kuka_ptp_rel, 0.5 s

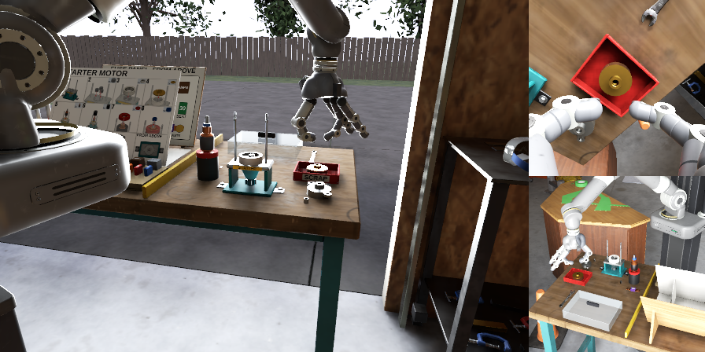R joints 22 45 13 78 -29 68 5, 691 -159 102, -1 0 -100, 85 -52 0, 29, tips 0 -29 158, 30 124 157, 0 24 160, -30 125 157. Torso joints 787. Base. Camera -167 -529 329, 79 50 -34, 54 -84 1

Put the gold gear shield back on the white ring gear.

PTP_REL {A1 0.72, A2 2.03, A3 1.09, A4 0.63, A5 -0.75, A6 -2.88, A7 1.99}
GRIP(27.7)
